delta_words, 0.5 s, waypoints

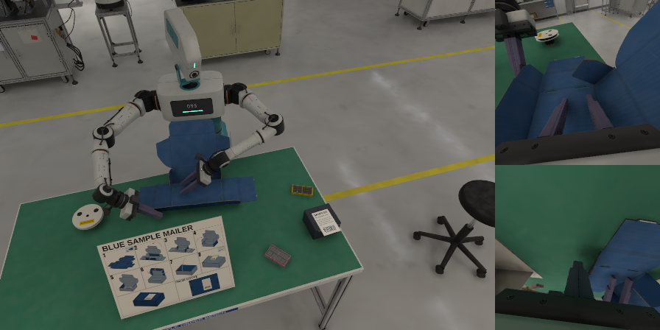R -407 1144 791, 69 72 9, -12 0 99, 0. L -327 1162 964, -76 64 -10, -13 1 99, 46. Base. Camera 1182, -1 72 69, 100 1 0

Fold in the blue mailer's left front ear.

R right 14 down 7 away 43 tipaway 0 open 64 L right 3 down 27 away 5 tipaway 1 cw 1 tipright 3 B500500500
